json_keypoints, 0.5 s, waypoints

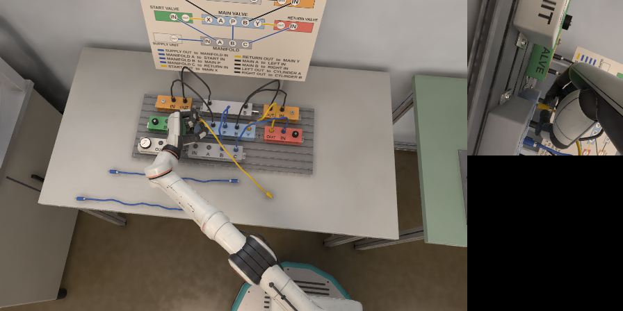R 760 483 68, 58 -73 -36, 79 61 4, 0, tips 24 51 153, 27 79 156, 9 62 92, -14 59 83, -30 58 75. Base. Camera 234 315 1230, 32 4 -95, 10 -99 0
{"arm": {"points": [690.2, 570.6, 110.8, 751.8, 476.8, 67.1, 767.7, 488.9, 67.9], "thumb": [23.9, 50.9, 153.4], "index": [26.6, 78.7, 156.1], "middle": [9.3, 61.7, 92.3], "ring": [-14.0, 58.9, 82.6], "little": [-30.4, 58.0, 74.7]}, "base": [0.0, 0.0, 0.000]}

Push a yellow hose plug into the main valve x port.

{"arm": {"points": [688.4, 565.9, 99.6, 750.1, 472.1, 56.1, 765.9, 484.2, 56.9], "thumb": [27.2, 71.2, 142.7], "index": [31.1, 56.8, 143.2], "middle": [9.3, 64.0, 89.1], "ring": [-14.9, 61.2, 79.4], "little": [-30.3, 58.8, 72.6]}, "base": [-0.1, 0.0, 0.000]}
